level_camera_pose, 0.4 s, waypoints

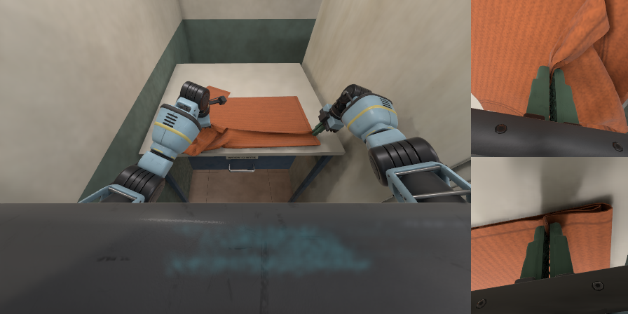R 368 537 525, -27 96 10, 0 11 -99, 4. L -125 487 526, 0 92 39, 18 39 -91, 3. Base. Head 0 54. Camera 715, 0 81 58, 100 0 0
R592634381473596510500511401004 L469622382500592539518539409003 B500500500 E500500

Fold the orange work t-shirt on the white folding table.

R592634381473596511500511401002 L468622381500592539518539409002 B502501499
